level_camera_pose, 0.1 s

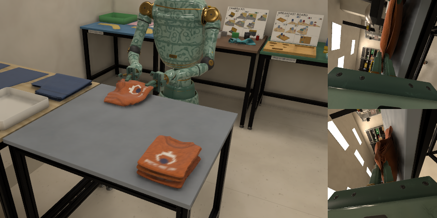R -196 635 1584, -16 0 -99, 2 100 0, 8. L -75 639 1527, -64 1 -77, 0 100 1, 7. Base. Camera 686, 1 45 89, 100 -3 0
R451659646484500401502600500008 L481660632436501423500600501007 B500500500

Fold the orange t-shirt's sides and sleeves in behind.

R452662648484500401502600500007 L482662634436500423500600500005
